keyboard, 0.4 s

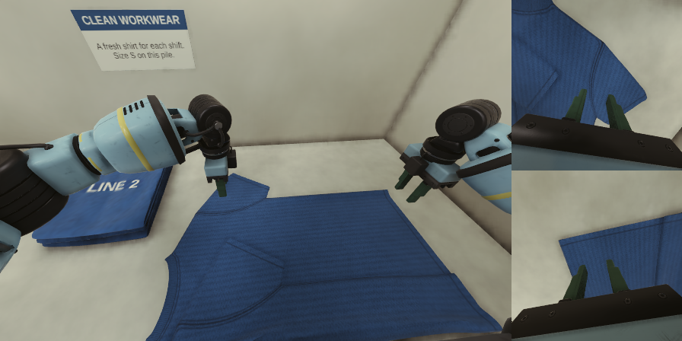R 408 377 322, 0 100 -1, 10 -1 -99, 36. L -92 378 342, 0 100 0, -11 0 99, 37. Base. Head -6 43. Camera 487, 0 68 73, 100 0 0

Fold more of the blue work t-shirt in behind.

B 34 -7 0.2
